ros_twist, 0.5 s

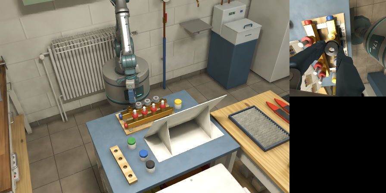R 384 -86 1005, -1 1 -100, -91 42 1, 35. Base. Camera 1544 -452 1973, -73 28 -63, 39 92 -5

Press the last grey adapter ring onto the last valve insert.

twist: {linear: {x: -0.003, y: -0.040, z: -0.035}, angular: {x: 0.00, y: 0.00, z: -0.04}}
gripper: {position: 0.026}
cmd_vel: {linear: {x: 0.000, y: 0.000}, angular: {z: 0.000}}
